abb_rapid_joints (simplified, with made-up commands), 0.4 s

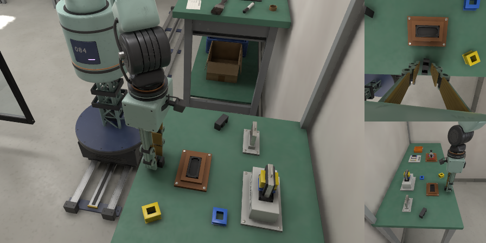R joints -36 48 96 0 36 -47, 699 479 36, 0 -1 -100, 99 -11 0, 41. Torso joints 155. Camera 1191 649 676, -70 -13 -70, -19 98 1
MoveAbsJ [-35.7,48.4,96.3,-0.4,35.5,-47.4], v10, fine, tool0;
g_MoveTo 41.2;
Set_torso [155.3];

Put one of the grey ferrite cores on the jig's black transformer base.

MoveAbsJ [-35.7,48.3,96.3,-0.4,35.5,-47.4], v10, fine, tool0;
g_MoveTo 14.2;
